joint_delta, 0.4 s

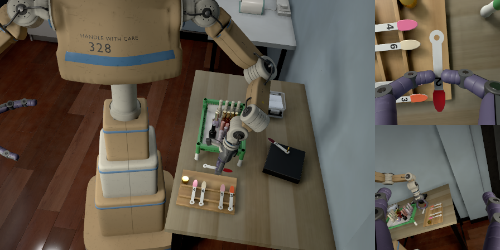R joints 34 49 -3 88 -78 38 154, 427 -247 478, 23 97 -7, 87 -24 -43, 126, tips 0 -74 146, 0 74 147. L joints 22 49 -41 89 -76 -26 86, 273 342 71, -6 -19 -98, -94 34 -1, 6, tips 0 12 130, 0 -10 131. Torso joints 633. Base. Camera 1113 33 1123, -71 15 -69, 14 99 7

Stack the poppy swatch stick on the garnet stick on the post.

L619587368502515512803494t500497499i500503499 B500500500
